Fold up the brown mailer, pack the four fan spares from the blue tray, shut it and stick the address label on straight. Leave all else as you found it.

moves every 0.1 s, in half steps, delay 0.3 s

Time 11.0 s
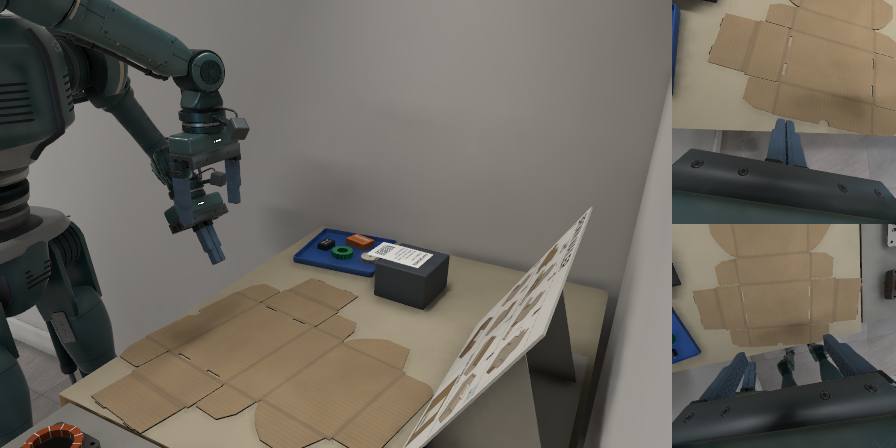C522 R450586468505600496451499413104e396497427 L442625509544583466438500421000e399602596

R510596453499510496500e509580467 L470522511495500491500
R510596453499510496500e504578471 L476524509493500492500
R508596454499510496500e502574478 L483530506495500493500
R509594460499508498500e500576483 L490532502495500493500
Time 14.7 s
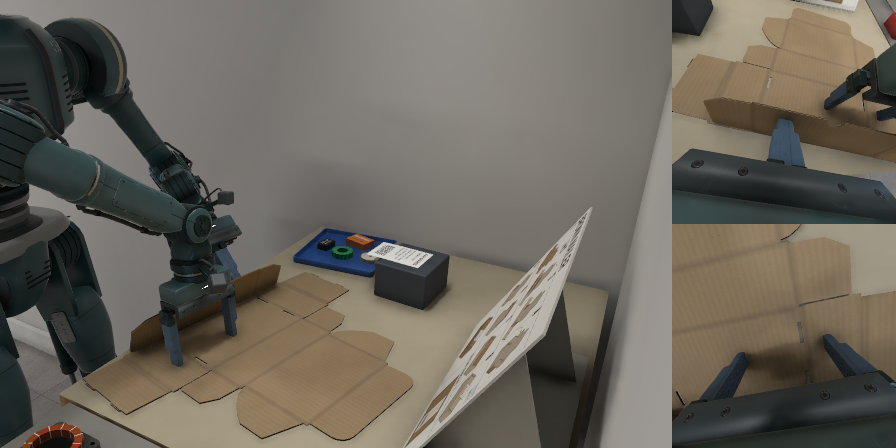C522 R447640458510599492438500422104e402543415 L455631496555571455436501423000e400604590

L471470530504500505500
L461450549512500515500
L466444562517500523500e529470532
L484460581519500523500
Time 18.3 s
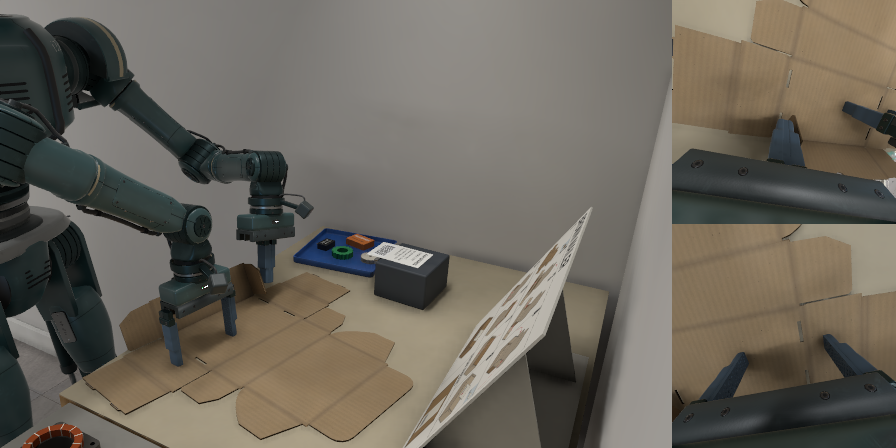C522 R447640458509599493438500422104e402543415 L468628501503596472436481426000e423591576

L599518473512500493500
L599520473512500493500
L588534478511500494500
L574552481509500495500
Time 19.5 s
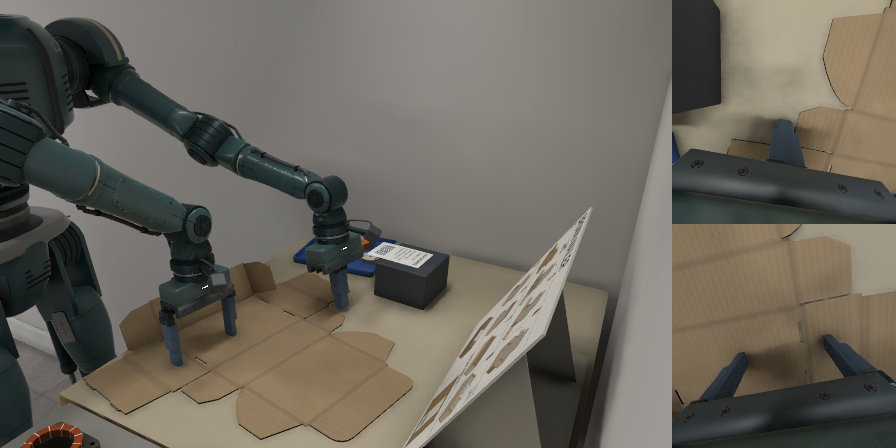C522 R447640458509599493438500422104e402543415 L504641495516598486435500424000e434573544

hold
L498506494
L495504491
L491502486
L491498488
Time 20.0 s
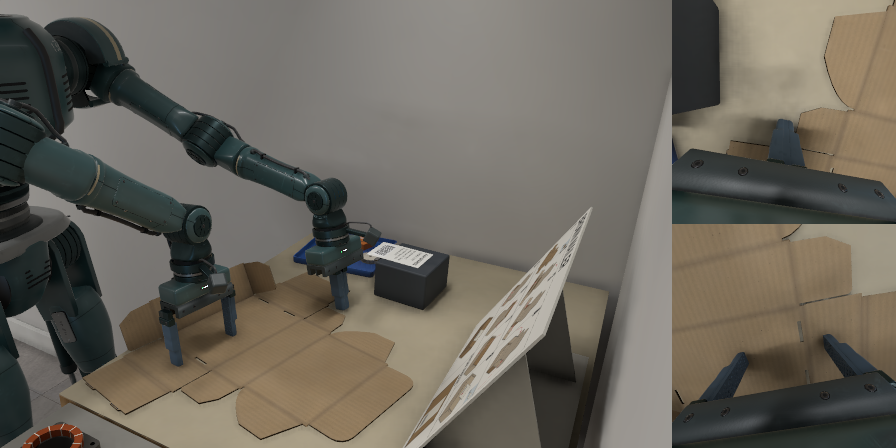C522 R447640458510599493438500422104e402543415 L504641495517598486435500424000e434573544

L495494493
L498490494
L495478491
L491466488
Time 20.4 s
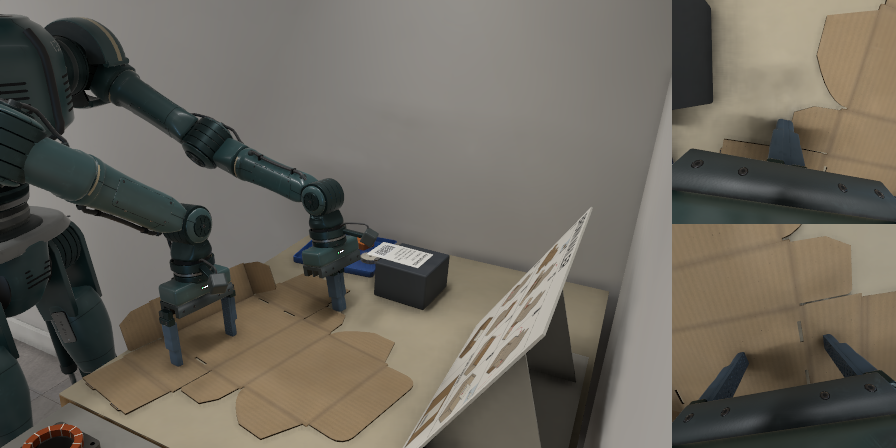C522 R447640458509599493438500422104e402543415 L503640493517598487435501424000e434574544

L487462483
L483464479
L480468475
L478474470497500503500
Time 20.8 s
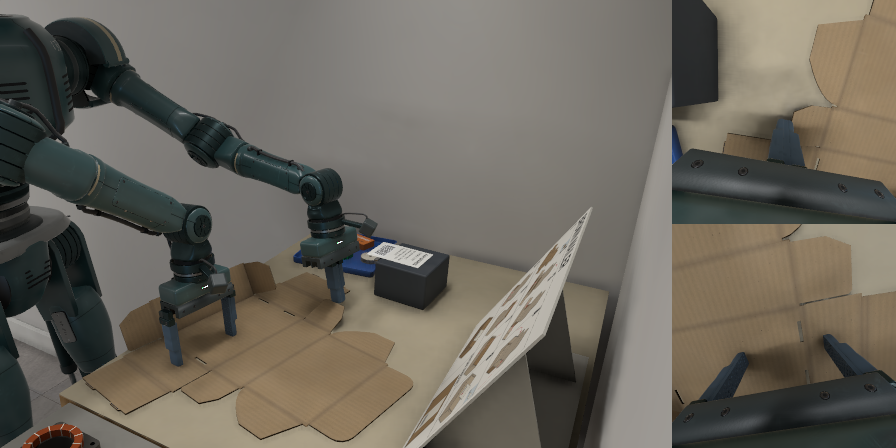C522 R447640458509599493438500422104e402543415 L502634492517598487435501424000e434574546

L474488465491500510500
L468502461482500515500e499504496
L467514459477500519500
L471512464479500519500
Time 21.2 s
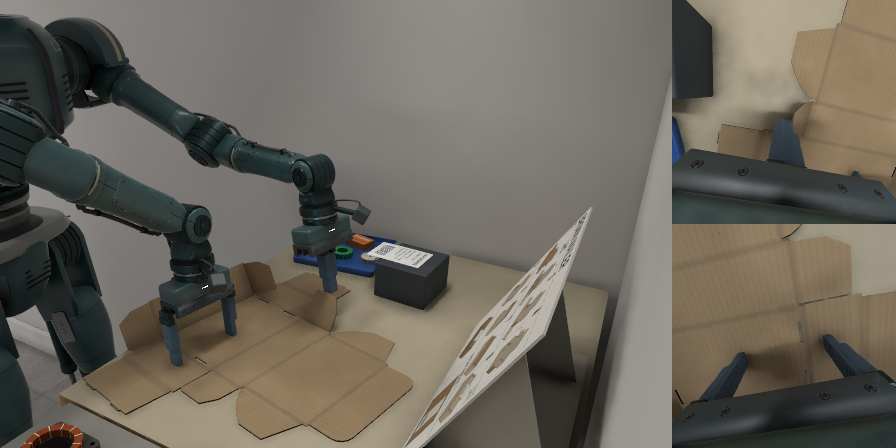C522 R447640458509599493438500422104e402543415 L497627487516598486435499424000e434574547

L467522459487500511500
L464538456
L472548466
L483544479
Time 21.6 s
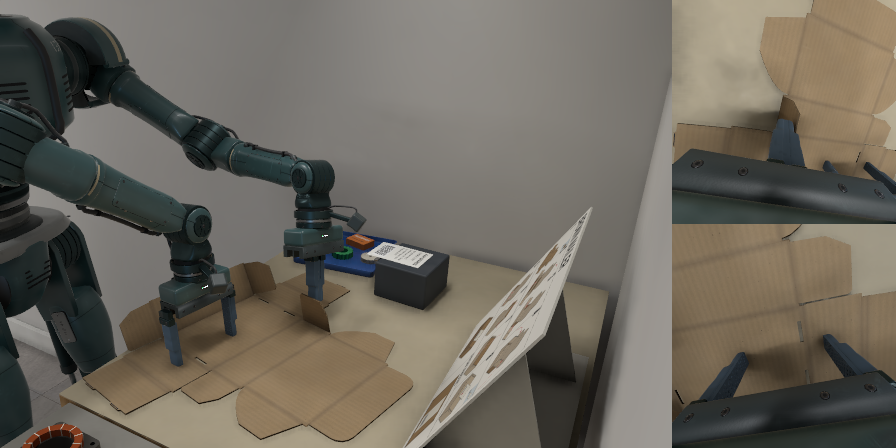C522 R447640458509599493438500422104e402543415 L490629479504596472437480425000e433575545

L485502495501502497500
L483452506505502496500
L486428526507500495500
R489518504 L491432544509500495500
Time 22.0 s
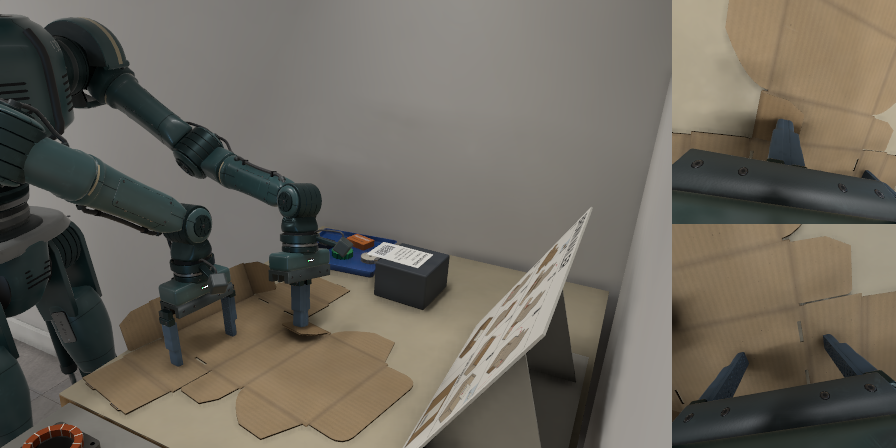C522 R447640458509599493438500422104e402543415 L485638473503596471437480425000e430578541

R489486504 L488464543509500495500
R489446504 L483500528511500496500
R495412498500500500500 L477518519513500495500
R486406490499502498500 L477522519511500494500
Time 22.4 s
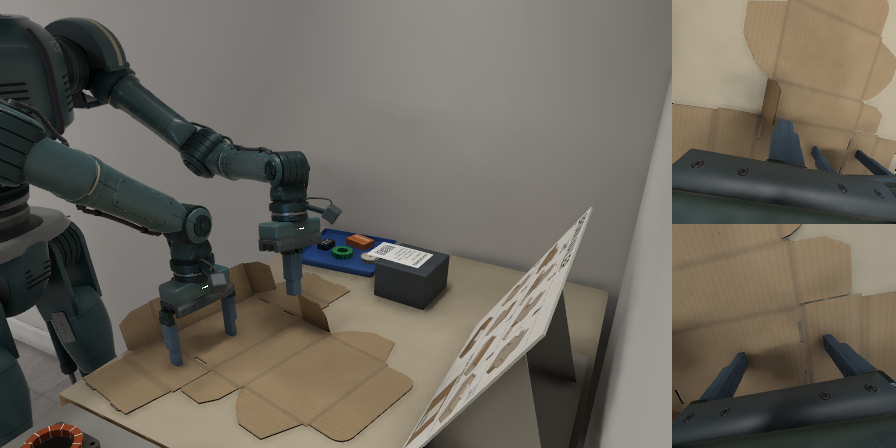C522 R446639458509599493438500422104e402543415 L482623479508597476435487425000e431580549

R470416482496506495500 L476522522511500496500
R456428474493508492500 L477520519511500496500
R467458480493506494500 L487512511507500497500
R486488492 L495506504
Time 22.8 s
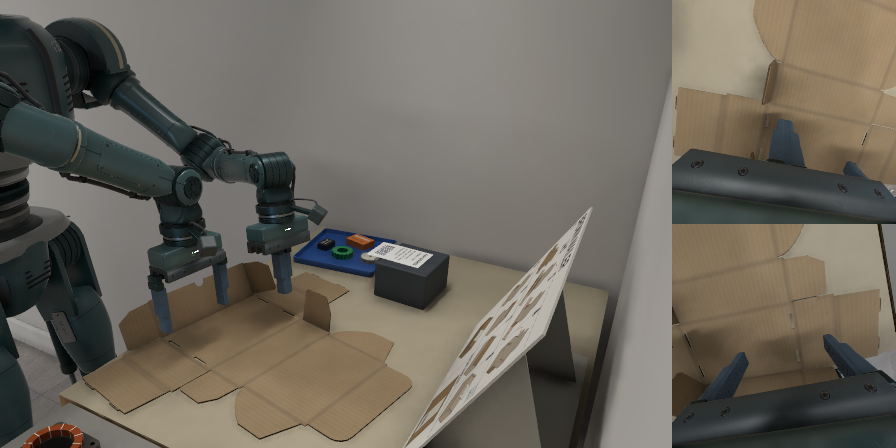C522 R442620457511599492436500423104e397530408 L476628485512598485435496424000e429585555

Re501492504
L500502500500500500500
hold
R498500501500500500460 L500502500500500500540
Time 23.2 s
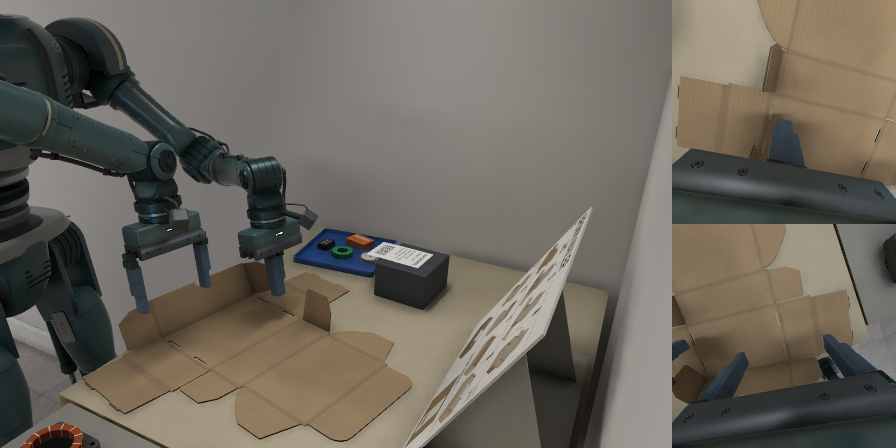C522 R437614454513598489434500425104e393526405 L474629486513598488435500424000e428586556

R478504510496500495460 L500508500500500500540
R455510521492498490460 L500514500500500500540
R440512527489498487460 L500518500500500500540
R440510527489500487460 L500518500500500500540
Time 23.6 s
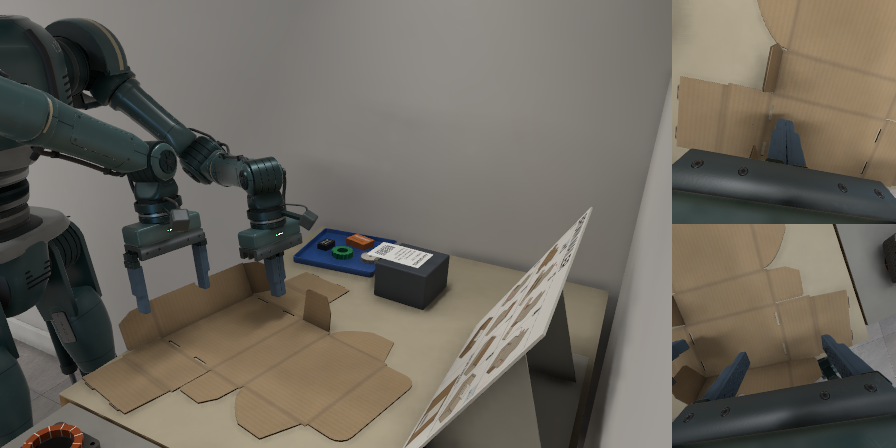C522 R437614454514598488434500425095e394525405 L474629486513598488435500424004e428586556

R440510527489502489460 L500518500500500500540
R439512525489500489460 L500518500500500500540
R439512525489500487460 L498518501500500500540
R442510526489500487460 L498516501500500500540e500500504
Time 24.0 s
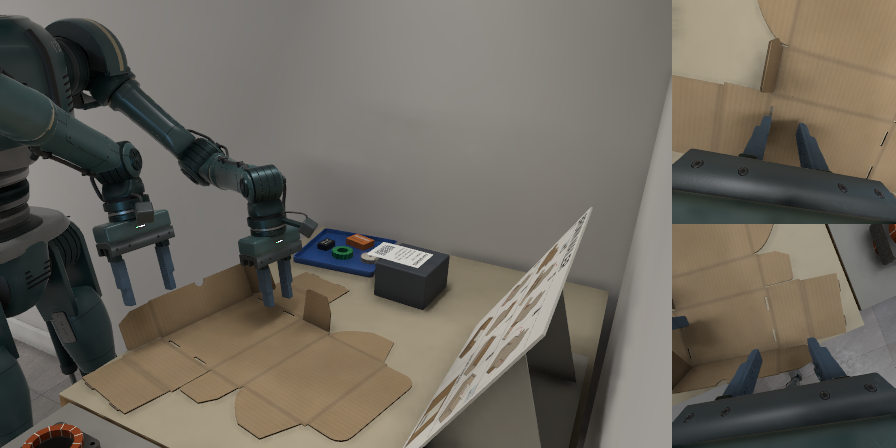C522 R424616460523595481435500424059e396525408 L474633486513598488435500424040e428587556

R440510527489500489463 L500518500500500500540
R445514523489500489500 L501518502500500500533
R476538505493500492500 L500518500
R511564485 L500518500
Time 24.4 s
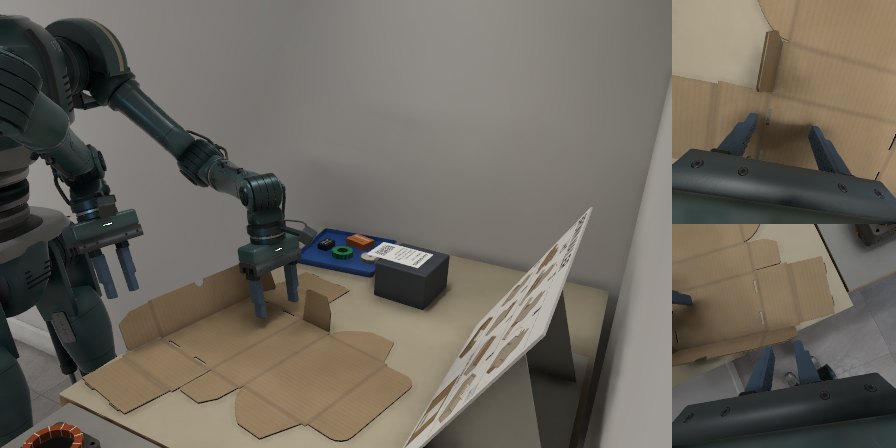C522 R411619466532591473435500424023e402529416 L474637486513598489435500424076e427588556

R528576472 L499520498
R531572469 L500520500
R530546465e480530463 L500522500
R530516461e467520442
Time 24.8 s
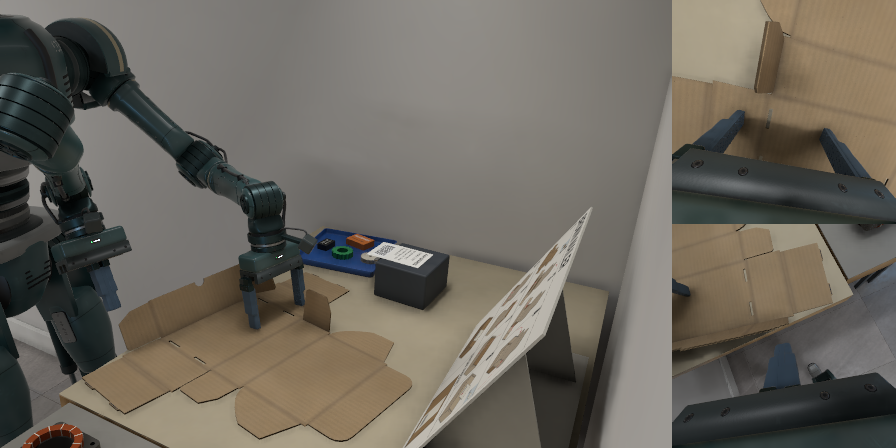C522 R408629466536588469435500424000e407537423 L474640486513598489435500424105e426588555

R538492464509500501500e457502431
R546482474517500504500e458476435
R557482487526500507500e453480437
R565490501533498507500e454494445
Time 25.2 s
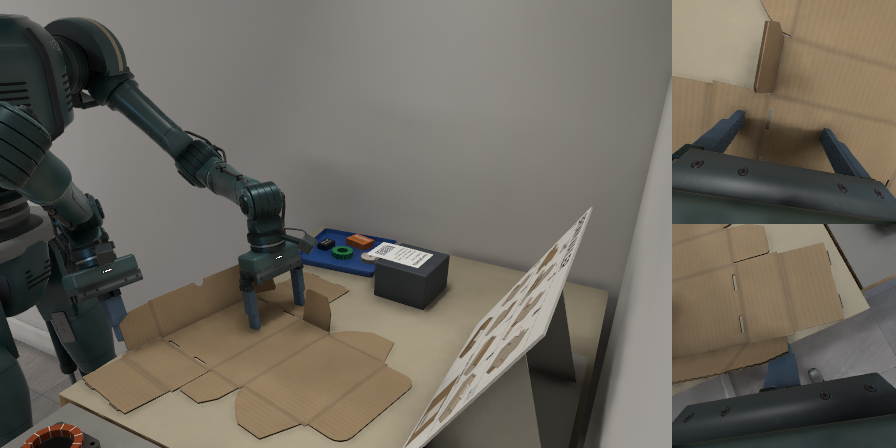C522 R414636458536588470435500424000e402544416 L474640486514598489435500424105e426588555

R564500516535496508500e470498466
R559506531536496510500e489500489
R549510546528496513500e511504511
R539514554520496514500
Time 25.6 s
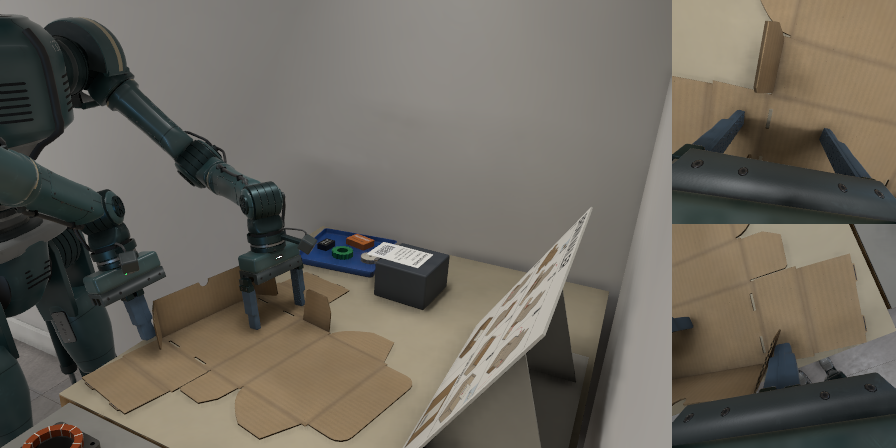C522 R426633456531594489435513425000e392541403 L474640486514598489435500424105e426588555

R523514555512496510500
R506512545
R494500496497500497500
R490484446493502494500
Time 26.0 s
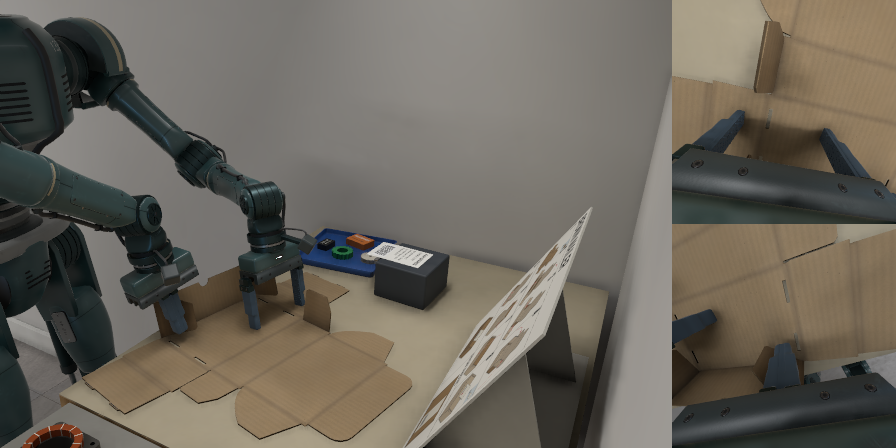C522 R436636467522597508436521426000e394542404 L474640486514598489435500424105e426588555

R482454436490504491500
R475428452485504489500
R486424456485502495500
R501438446489502504500
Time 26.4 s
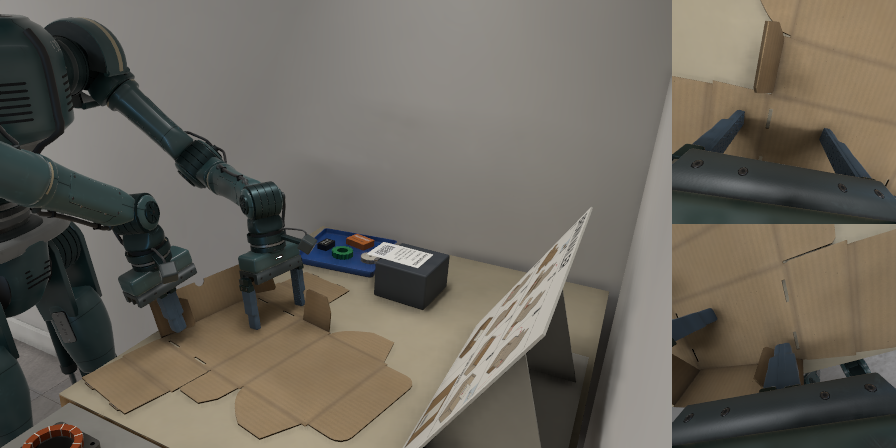C522 R433631462526597504436520426000e391540401 L474640486513598489435500424105e426588555

R520470428495500515500
R534502414500498523500
R542518407504498526500
R543520409504498526500
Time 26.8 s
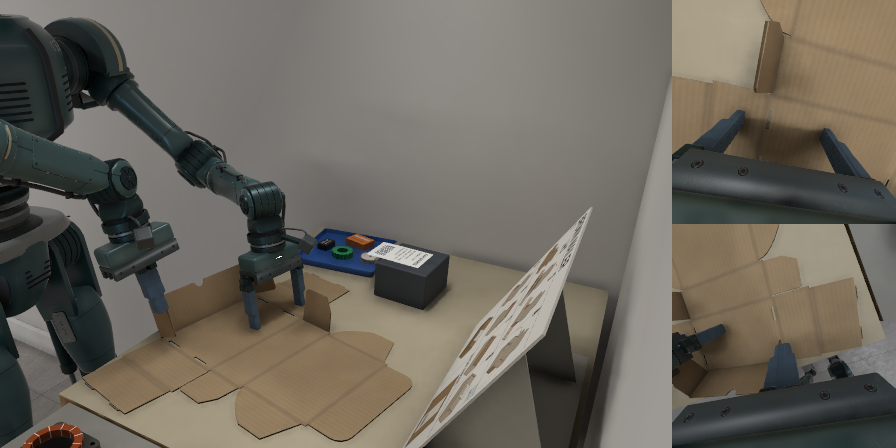C522 R432618450524597496435513425000e384530395 L474640486514598489435500424105e426588555

R539532417504498522500
R534550427503498518500
R521572454501498513500e524538519
R510584481
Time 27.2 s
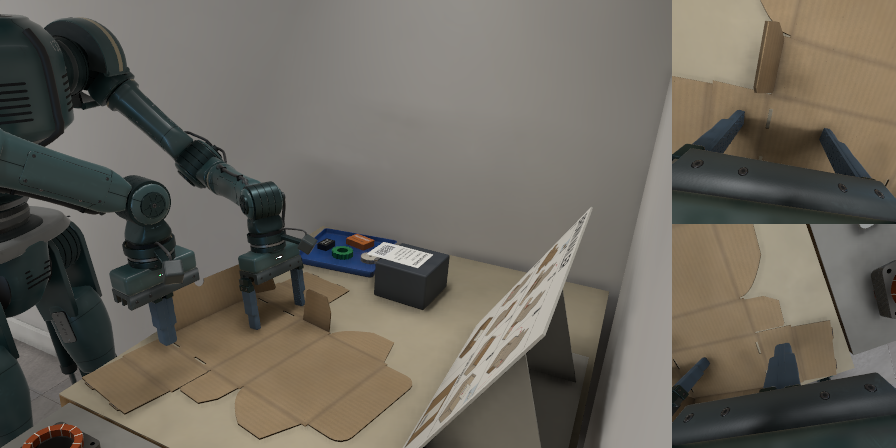C522 R440622432507600499434504425000e383531394 L474640486514598489435500424105e426588555

R503570497
R502546499
R502522499
hold
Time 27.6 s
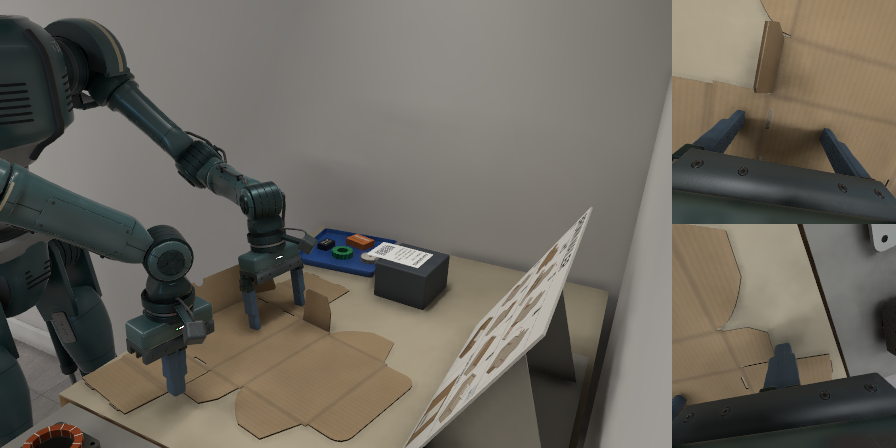C522 R443637424499600500435500424000e387540397 L474640486514598489435500424105e426588555

hold
R506504504
R510502509
R514502514
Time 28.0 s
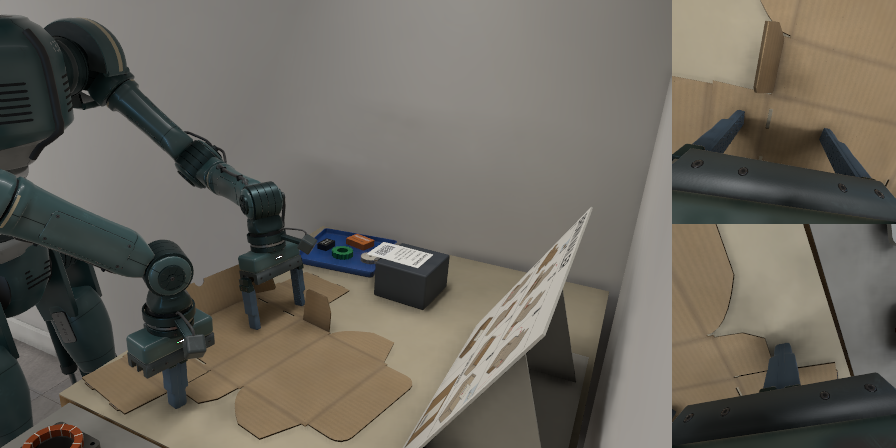C522 R443641424500600500435500424000e388543398 L474640486514598489435500424105e426588555

R512498510
R508494505
R508488503
R508476505
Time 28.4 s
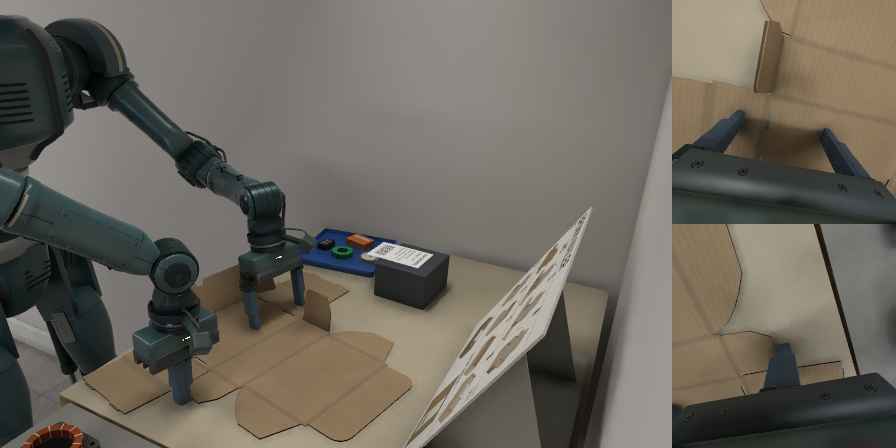C522 R445640426500600500435500424000e389544399 L474640486514598489435500424105e426588555

R512464508
R516460515
R520462520
R526466524
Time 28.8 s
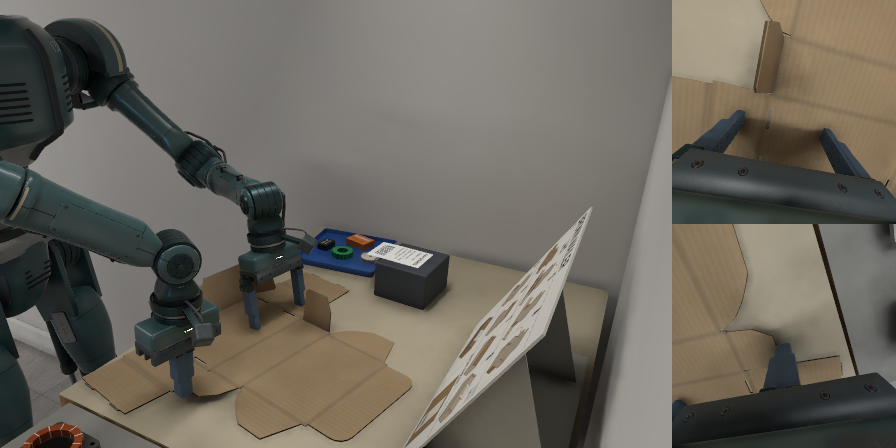C522 R445637427500600499435499424000e389542399 L474640486514598489435500424105e426588555

R528474530504500499500
R534488534512500491500
R536504538519500482500
R533510537521500481500
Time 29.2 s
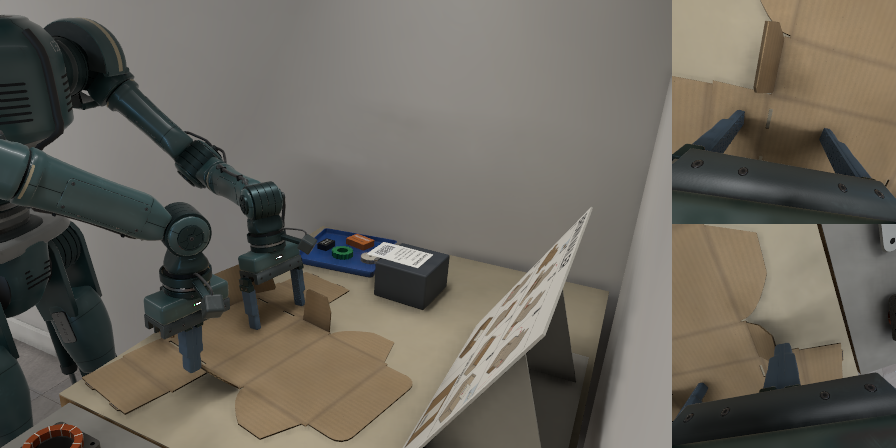C522 R449628431499600500435499424000e390538400 L474640486514598489435500424105e426588555

R535512536520500484500
R536526540512500491500e516520520
R537538542505500496500e534524539
R530548534
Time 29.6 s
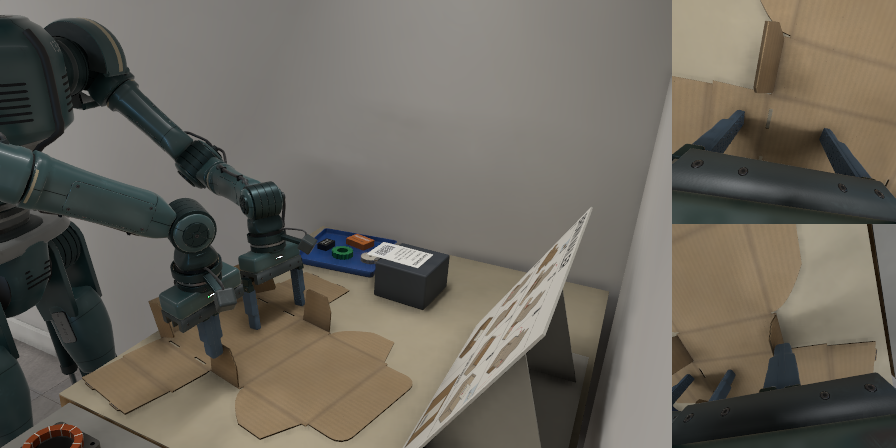C522 R456628439510599512436516425000e391540401 L474640486514598489435500424105e426588555

R521544522500500500500
R514498514493500505500
R512446510488500507500
R513418489482500504500
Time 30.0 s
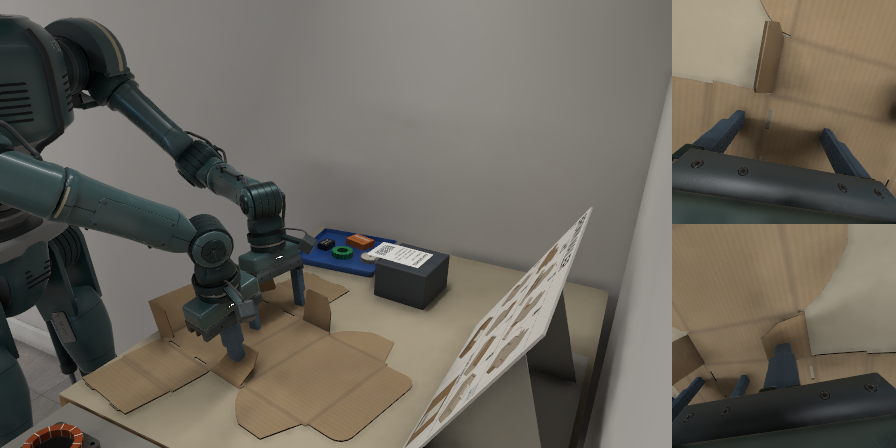C522 R462636446513598516436521426000e396546407 L474640486514598489435500424104e426588555

R509422467478502504500
R506452472485502501500
R503488490
hold
